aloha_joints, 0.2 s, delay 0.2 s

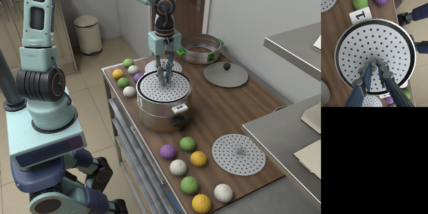R joints -56 23 -70 115 26 60 65, 434 -18 197, 0 1 -100, -100 3 0, 16. Torso joints 346. Base. Camera 71 -755 789, 32 68 -67, 90 -43 -1
[-0.969, 0.400, -1.218, 2.000, 0.445, 1.043, 1.138, 0.12, 0.346, 0.000, 0.000, 0.000]

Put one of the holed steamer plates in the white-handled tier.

[-0.850, 0.491, -1.082, 2.085, 0.569, 0.895, 1.039, 0.00, 0.346, 0.000, 0.000, 0.000]
